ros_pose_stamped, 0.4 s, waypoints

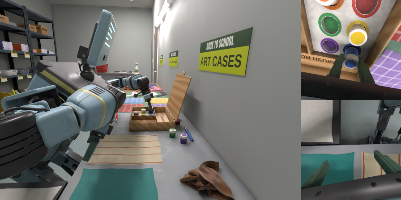R 264 -285 90, -43 -14 -89, -29 96 -1, 110. L 471 351 58, 29 3 -96, -9 100 1, 34. Base. Camera 502 -790 398, -3 97 -23, 100 3 2
right_pose: {position: {x: 0.2644, y: -0.2845, z: 0.0903}, orientation: {x: 0.143, y: -0.962, z: 0.039, w: 0.229}}
right_gripper: {position: 0.1100}
left_pose: {position: {x: 0.4710, y: 0.3510, z: 0.0579}, orientation: {x: -0.046, y: 0.988, z: 0.011, w: 0.148}}
left_gripper: {position: 0.0337}
base: {forward: 0.0000, left: 0.0000, turn_left: 0.000}

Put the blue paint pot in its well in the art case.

right_pose: {position: {x: 0.2645, y: -0.2847, z: 0.0900}, orientation: {x: 0.143, y: -0.962, z: 0.039, w: 0.229}}
left_pose: {position: {x: 0.4712, y: 0.3511, z: 0.0494}, orientation: {x: -0.045, y: 0.988, z: 0.010, w: 0.149}}
left_gripper: {position: 0.0308}
base: {forward: -0.0001, left: 0.0001, turn_left: 0.000}
